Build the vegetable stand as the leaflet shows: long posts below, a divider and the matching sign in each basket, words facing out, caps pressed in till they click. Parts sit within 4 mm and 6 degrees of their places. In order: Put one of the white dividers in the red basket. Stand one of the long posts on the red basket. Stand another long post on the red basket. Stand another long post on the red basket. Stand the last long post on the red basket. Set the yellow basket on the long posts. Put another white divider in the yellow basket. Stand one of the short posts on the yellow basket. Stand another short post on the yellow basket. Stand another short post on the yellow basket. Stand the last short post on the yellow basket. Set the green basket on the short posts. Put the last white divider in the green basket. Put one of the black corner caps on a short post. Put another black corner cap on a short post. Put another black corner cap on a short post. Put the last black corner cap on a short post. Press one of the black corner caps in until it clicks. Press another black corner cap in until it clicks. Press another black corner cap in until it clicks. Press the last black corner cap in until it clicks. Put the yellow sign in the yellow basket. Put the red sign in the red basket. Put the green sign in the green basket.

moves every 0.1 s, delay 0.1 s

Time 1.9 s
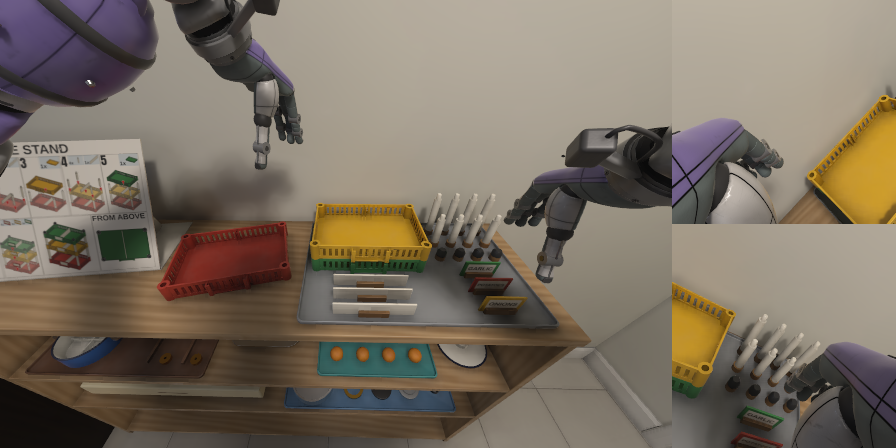C537 R568553312500600500529500596096t515488623i521606624m504606625r487607622e616534244 L478530343500600500471500404096t515512623i521394624m504394625r487393622e407517301 E516537

hold
R500497500 L500497500
R500490500e497501503 L500490499e505501504
R500481499501500500500e495498504 L500481499501500500500e507498506
R500475500e494492504 L500475499e508492505
R500472499e493488505 L499472499501500500500e509489504
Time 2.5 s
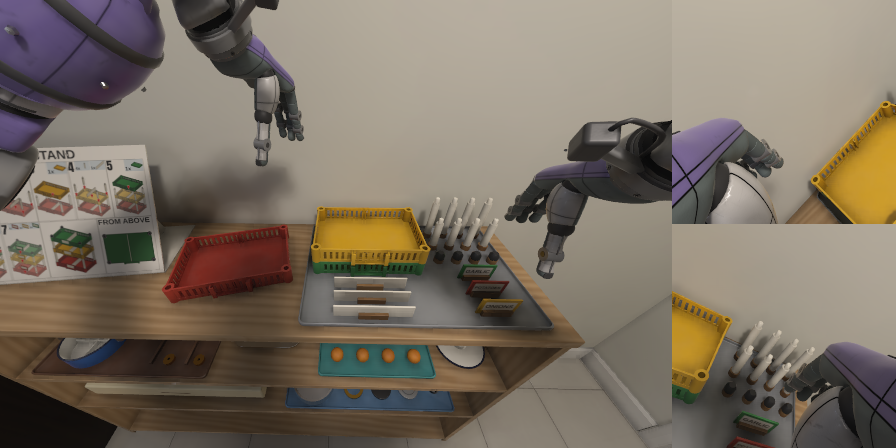C537 R568552314500600501529499596096t515488623i521606624m504606625r487607622e614538247 L479528344500600501472501404096t515512623i521394624m504394625r487393622e410521304 E516537

R500475499501500499500e494486502 L500474499e507487502
R499480500e495486499 L500480499e504486499
R500480500e495484498 L500480499e504484498
R500479500e495483497 L499479500e503483497
R500482499e495484496 L500482500500500500500e503485496
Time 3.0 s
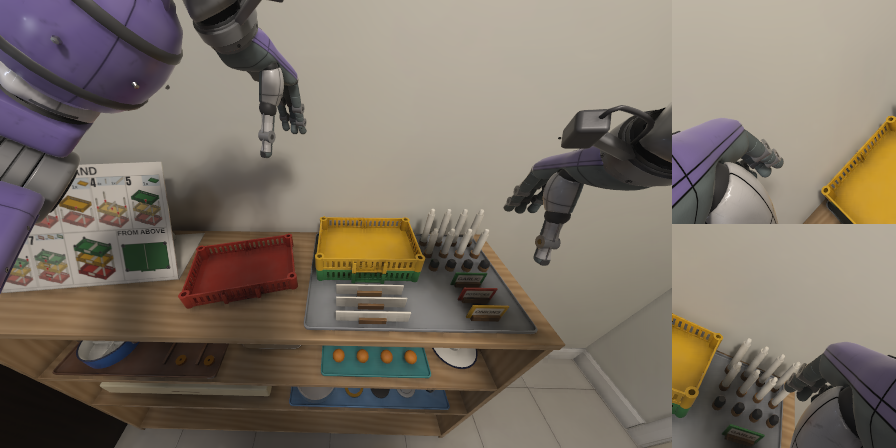C537 R570551318501600502529498596096t515488623i521606624m504606625r487607622e613541252 L480528348501600501471502404096t515512623i521394624m504394625r487393622e414525308 E516537

R500481500e494484495 L500481500e504485496
R500481500e492484495 L500481500e505485495
R500484501e491486494 L501484501e505486494
R500490501499500500500e491489492 L501490502499500500500e505489492
R500499502498500501500e491498495 L501499503498500501500e506498495
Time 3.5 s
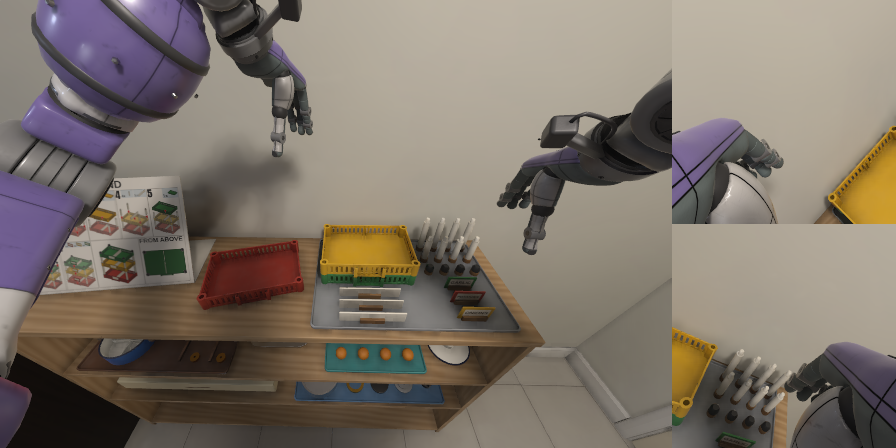C537 R572555326501600501529498596096t515488623i521606624m504606625r487607622e611546257 L482531356501600501471501404096t515512623i521394624m504394625r487393622e419530313 E516537

R500504501e494504499 L501505503e506505499
hold
R500499500
hold
hold
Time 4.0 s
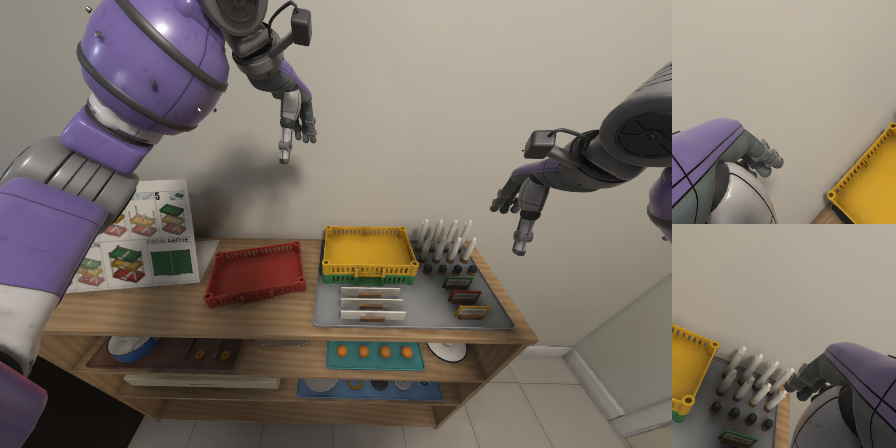C537 R573558328500600500529500596096t515488623i521606624m504606625r487607622e610549258 L483535358500600500471500404096t515512623i521394624m504394625r487393622e421533315 E516537

B501502502
B503507509
B506514518
B508521526
B510526532
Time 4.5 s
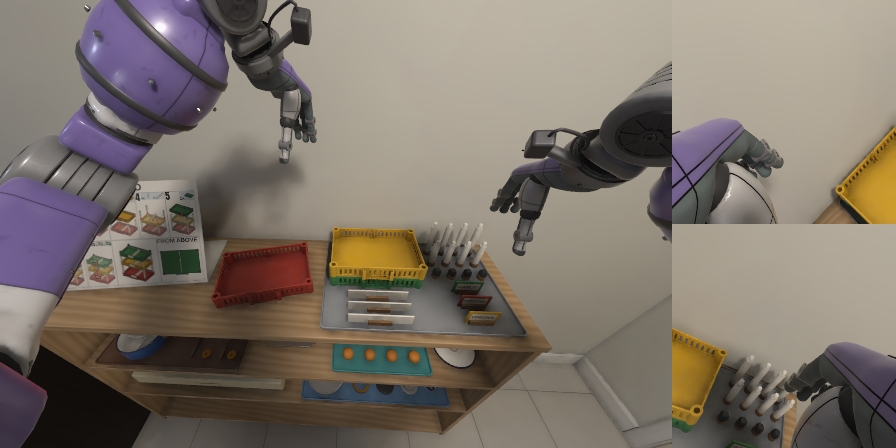C537 R573558328500600500528500596096t515488623i521606624m504606625r487607622e610549258 L483534358500600500471500404096t515512623i521394624m504394625r487393622e421533315 E516537

B512531539
B513533542
R500499500 B514535545
B514535544
B513534542
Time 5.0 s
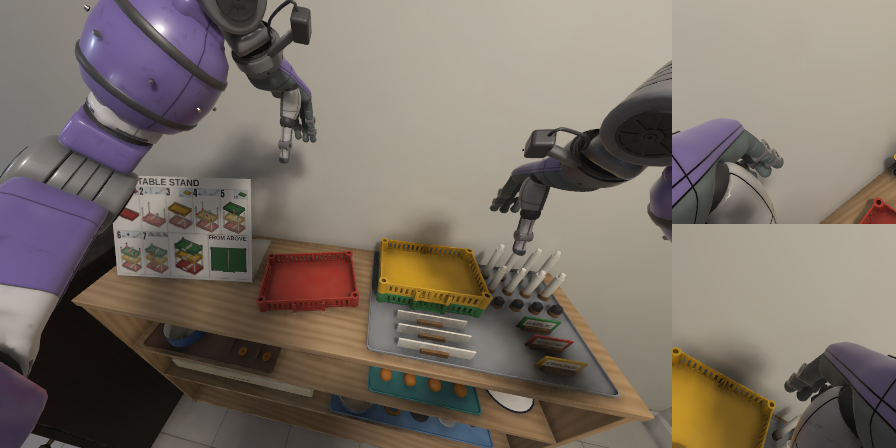C537 R573558328500600500529500596096t515488623i521606624m504606625r487607622e610549258 L483534358500600500471500404096t515512623i521394624m504394625r487393622e421533315 E516537

B511530537
B510526533
B508520526
B506513517
B503506508
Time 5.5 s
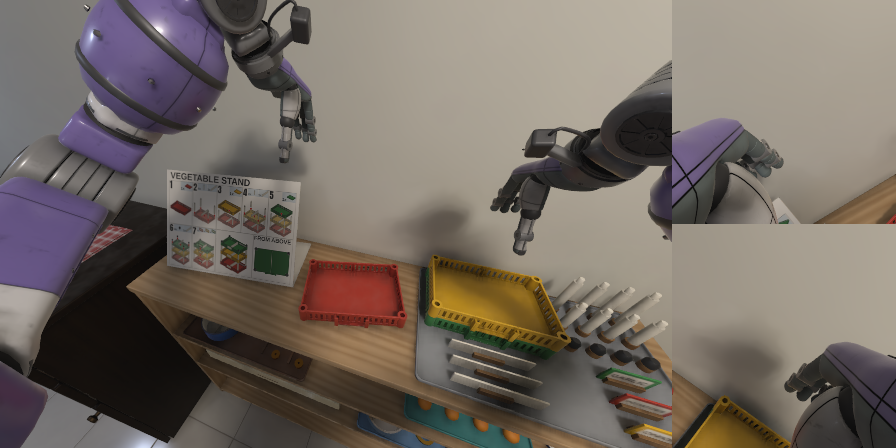C537 R573558328500600500529500596096t515488623i521606624m504606625r487607622e611549257 L483535358500600500471500404096t515512623i521394624m504394625r487393622e422533314 E517537

hold
hold
hold
hold
hold
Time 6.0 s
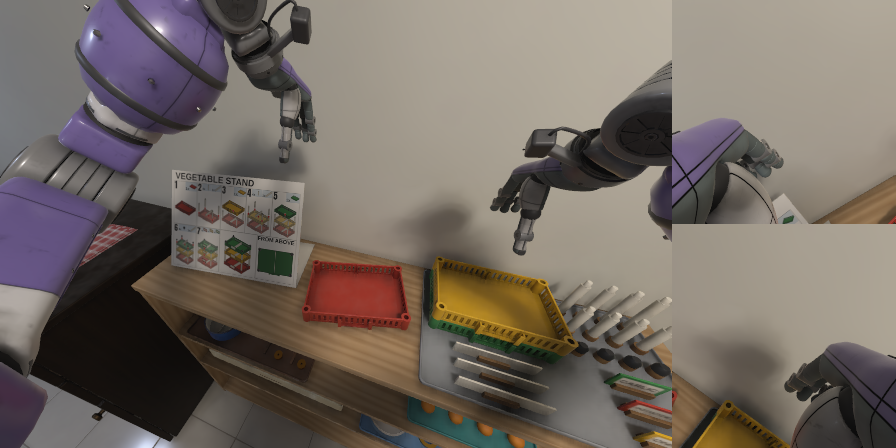C537 R573558328500600500529500596096t515488623i521606624m504606625r487607622e610549258 L483534358500600500471500404096t515512623i521394624m504394625r487393622e421533315 E516537

hold
hold
hold
Lr500504501
Li501500500m501500500r500524499
Li502500500m502500500r501558481
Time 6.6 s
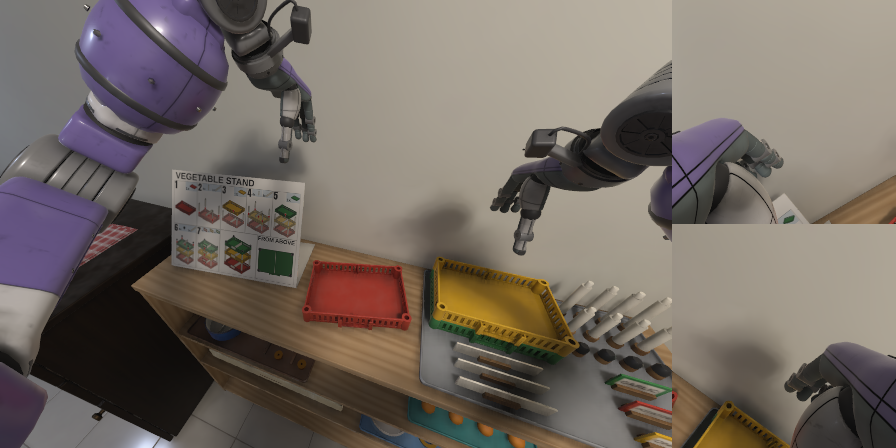C537 R573558328500600500529500596096t515488623i521606624m504606625r487607622e610549258 L483534358500600500471500404096t515512623i521394624m504394625r488396622e421533315 E516537

Li502500500r502559455
Lr503538450
hold
hold
Lr500500494
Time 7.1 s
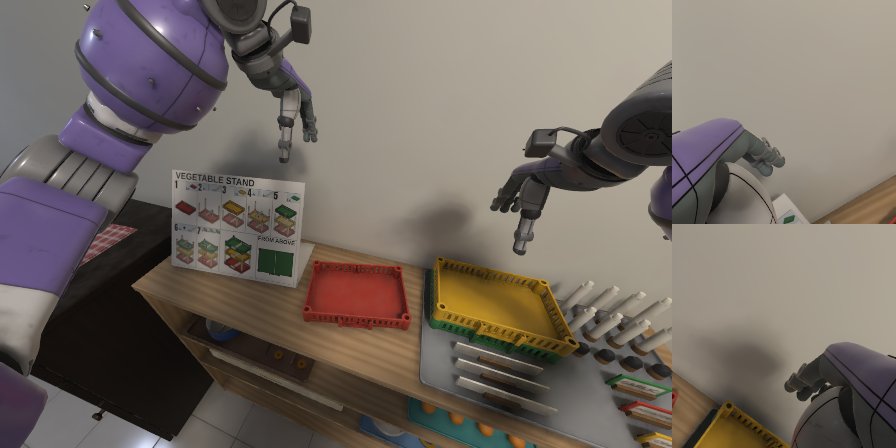C537 R573558328500600500529500596096t515488623i521606624m504606625r487607622e610549258 L483534358500600500471500404096t515512623i523394624m506394625r490461570e421533315 E516537

Lr500499496
Rr500497501
Ri501500500m501500500r500476499
Ri502500500m502500500r501442481
Ri502500500r502440455
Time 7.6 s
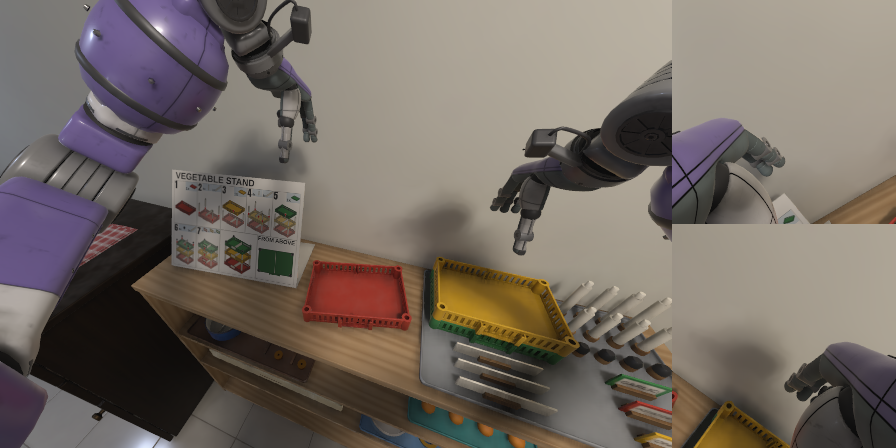C537 R573558328500600500529500596096t515488623i522605624m504606625r487590622e610549258 L483534358500600500471500404096t515512623i523394624m506394625r490460566e421533315 E516537

Rr503462450
hold
Rr501499485
Rr500501494
R500503498t500504501i501493501m500496500 L498503499500499500500t500496501i501507501m500504500
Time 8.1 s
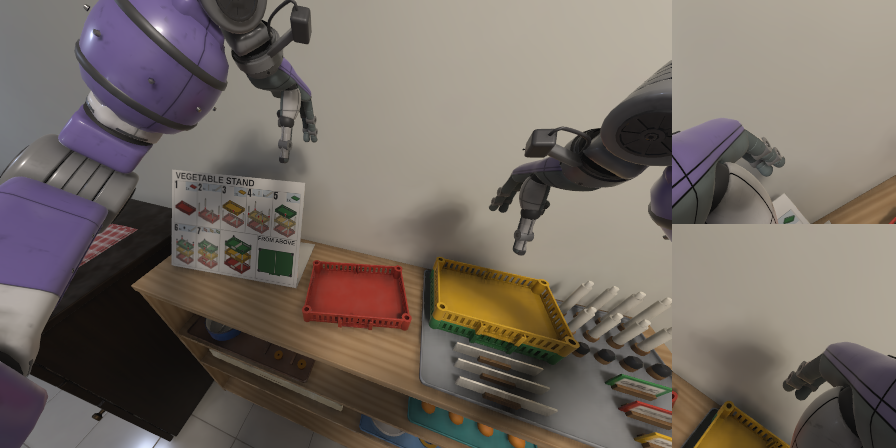C537 R573558328500600500529500596096t515488623i523606624m506606625r490540568e610549258 L483534358500600500471500404096t515512623i523394624m506394625r490460566e421533315 E516537

R501509492t500509501i501488501m500491500 L493509496500497500500t500491501i501513501m500509500e488500494
R503518485t500511501i500486501m500488500 L487518492500494500500t500489501i500514501m500512500e478502489
R505526477500501500500t500513500i500488500m500488500 L479526488500491500500t500487500i500512500m500512500e472508485
R506534471t500512500i500489500m500488500 L474534485500489500500t500488500i500511500m500512500e470515481
R507537467500501500500t500513500i500489500m500488500 L471538484500487500500t500487500i500511500m500512500e468516477
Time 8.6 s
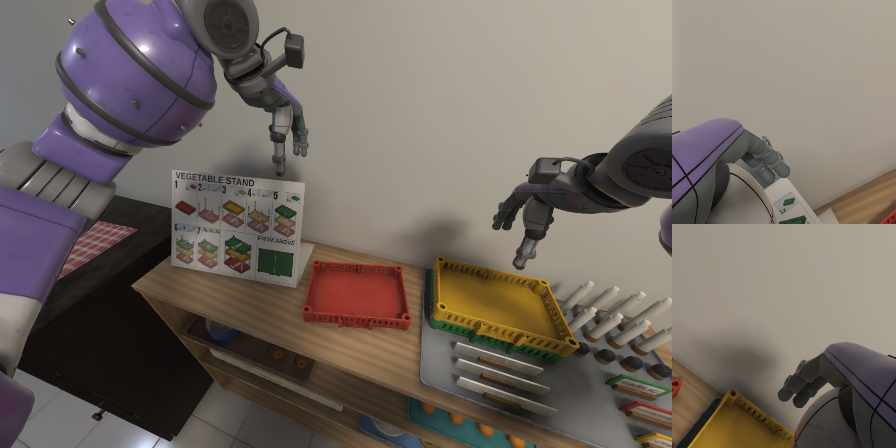C537 R574568319500600500529500596070t515504624i524587626m506590625r490540566e615554247 L475545354500600500483500401069t515496624i524414626m506410625r490460566e410537309 E516537

R508539468500502500500t500514500i500489500m501488500 L470540483500486500500t500486500i500511500m500512500
R511542476t500512500i500488500m501488500 L470542482499486500500t500488500i500512500m500512500
R514542484499501500500t500510500i500488500m500488500 L470540482500487500500t500490500i500512500m500512500
R515544487t500509500i500492500m500488500 L470539483500487500500t500491500i500506500m500512500
R514547485500501500500t500509500i500494500m500495500 L469541485499487500500t500492500i500504500m500505500
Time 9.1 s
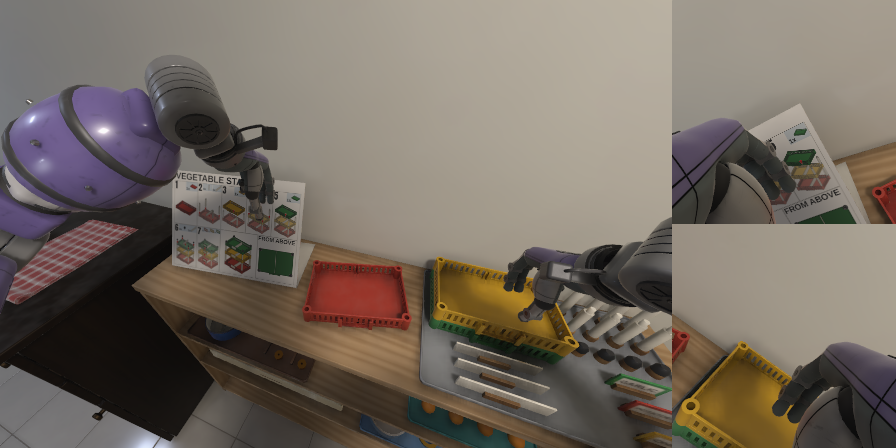C537 R580588308500600500531500595037t515520624i524570626m506573625r490540566e620558226 L461565346500600501506501400037t515480624i524430626m506427625r490460566e394542293 E516537

R509544480t500503500i500496500m500495500 L470541490499487500500t500497500m500504500
R504539475500501500500t500503500m500496500 L471541495500487500500t500501500m500501500
R499536471t500503499i500497499m500497499r500500499 L472545497500487501500t500495499i500504499m500505499r500500499
R495531471t499500500i500500499m500499500 L475546496500489501500t499500500i500501500m501500500r500501500
R493530474t500502500i500499500m500498500 L479547492500491500500t500499500i500499500r500501500
